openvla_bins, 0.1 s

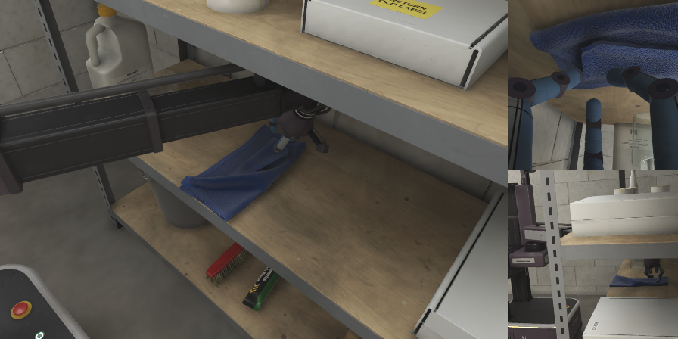R 68 -79 975, -25 33 91, -96 2 -27, 33, tips 0 -24 146, 21 12 147, -21 12 146. Camera 1176, 1 -74 -67

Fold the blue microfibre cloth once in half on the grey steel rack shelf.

128 128 128 125 125 128 59 128 128 128 128 128 128 128 128 128
